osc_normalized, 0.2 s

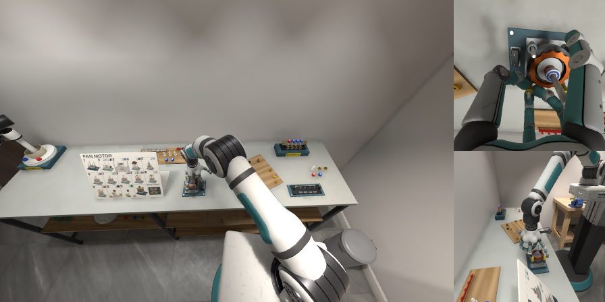R 516 449 930, 0 0 -100, 65 76 0, 7, tips 0 -11 132, 89 -29 145, 7 9 132, -7 9 132, -90 -29 145. Base. Camera 20 200 1808, 64 7 -76, 12 -99 0

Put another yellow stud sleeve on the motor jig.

[0.000, 0.000, -0.004, 0.000, 0.000, 0.000, 0.93, 0.000, -0.034, 0.021, 0.000, 0.000, 0.000, 0.023, 0.022, 0.023, -0.023, 0.023, 0.023, 0.000, 0.000, 0.000, 0.000, 0.000, 0.000]
